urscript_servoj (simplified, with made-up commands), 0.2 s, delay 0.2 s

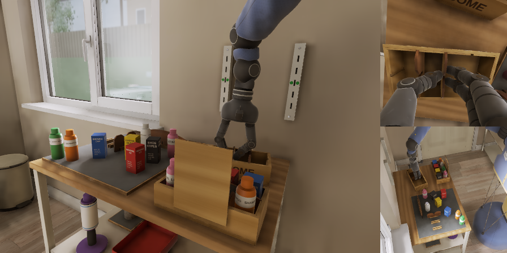R joints 105 43 -125 95 -63 12 39, 801 -333 58, -2 7 -100, -21 98 7, 3, tips 0 -13 176, 15 13 178, -15 12 177. Torso joints 632. Base. Camera 178 -525 300, 85 48 -24, 50 -87 4
servoj([1.8357, 0.7490, -2.1761, 1.6509, -1.0979, 0.2149, 0.6732])
rq_move(250)
set_thumb([0.000, -0.013, 0.176])
set_index([0.015, 0.013, 0.178])
set_middle([-0.015, 0.012, 0.177])
set_torso([0.632])
set_base([0.000, 0.000, 0.0000])

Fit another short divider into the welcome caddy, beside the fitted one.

rq_move(230)
set_thumb([0.000, -0.020, 0.176])
set_index([0.015, 0.018, 0.178])
set_middle([-0.015, 0.018, 0.177])
set_base([0.000, 0.000, 0.0002])
